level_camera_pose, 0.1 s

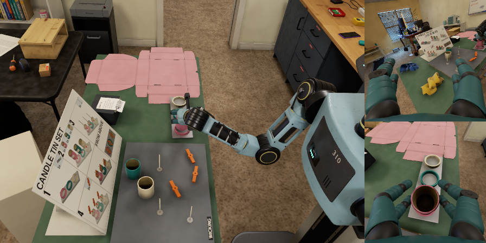R 40 820 882, -20 61 76, 97 0 25, 48, tips 19 -32 131, 19 32 131, -19 33 131, -19 -33 131. L 171 634 175, -83 16 53, 55 24 80, 112, tips 19 66 131, 19 -66 131, -19 -66 131, -19 66 131. Base. Camera 920, 3 70 71, 100 -5 0
R510705471480561576597500525048t500500500i500500500m500500500r500500500 L543659294417516553555524580112t500500500i500500500m500500500r500500500 B500500500

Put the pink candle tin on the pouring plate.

R510706471m500481495r500517497 L543659294417516553555525580112
